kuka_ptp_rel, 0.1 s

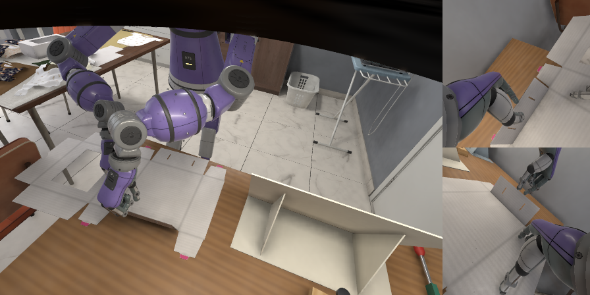R joints 60 43 -79 104 22 -50 59, 452 -92 11, -2 7 -100, 95 31 1, 73, tips 15 -13 123, 15 105 124, 6 43 75, -10 40 66. L joints 82 10 -71 58 49 -71 22, 588 22 94, -23 20 -95, -88 37 29, 12, tips 15 -26 124, 15 -63 124, 6 -43 74, -10 -40 66. Torso joints 493. Base. Camera 874 281 607, -75 -10 -66, -21 97 10

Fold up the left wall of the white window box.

R: GRIP(58.1)
L: PTP_REL {A1 -0.84, A2 1.73, A3 -0.08, A4 4.43, A5 -0.67, A6 -1.42, A7 2.19}
L: GRIP(9.2)
